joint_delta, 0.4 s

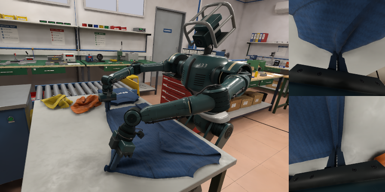R joints 75 48 -85 77 -98 82 -62, 534 -322 815, 0 -1 -100, 100 1 0, 4. L joints 86 22 -106 55 -97 55 -141, 676 183 819, 38 -1 -93, 1 100 -1, 4. Torso joints 346. Base. Camera 839 649 1274, -49 -81 -33, -86 50 6

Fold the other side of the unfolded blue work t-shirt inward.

R508530504557486497528501 L558554498619490548560501 B500500500
